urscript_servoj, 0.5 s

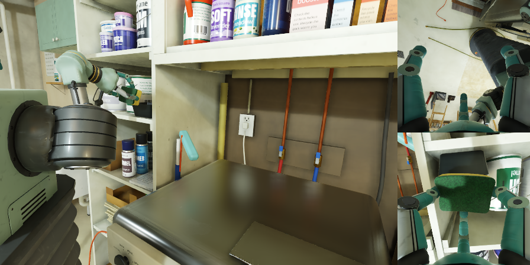R joints 66 -14 -15 107 63 147 76, 589 -216 1405, 69 -65 -32, 70 47 54, 67, tips 0 -53 147, 48 29 146, -13 8 147. L joints 145 35 -105 84 -105 146 -96, 406 218 1469, 0 0 -100, 0 -100 0, 142, tips 0 82 147, 71 -41 147, -71 -41 147. Torso joints 506. Camera -343 -347 1421, 96 -17 -20, -17 -99 3
servoj([1.1527, -0.2510, -0.2537, 1.8626, 1.0958, 2.5577, 1.3341]) # right
rq_move(135) # right
set_thumb([0.000, -0.053, 0.147]) # right
set_index([0.048, 0.029, 0.146]) # right
set_middle([-0.013, 0.008, 0.147]) # right
servoj([2.5272, 0.6061, -1.8244, 1.4680, -1.8390, 2.5490, -1.6827]) # left
rq_move(0) # left
set_thumb([0.000, 0.082, 0.147]) # left
set_index([0.071, -0.041, 0.147]) # left
set_middle([-0.071, -0.041, 0.147]) # left
set_torso([0.506])

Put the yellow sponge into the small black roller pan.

servoj([1.4017, -0.2057, 0.0326, 1.4789, 1.1918, 2.6287, 1.3637]) # right
rq_move(162) # right
set_thumb([0.000, -0.051, 0.147]) # right
set_index([0.044, 0.026, 0.147]) # right
set_middle([-0.012, 0.007, 0.147]) # right
servoj([2.5295, 0.6041, -1.8261, 1.4650, -1.8391, 2.5510, -1.6855]) # left
set_torso([0.505])
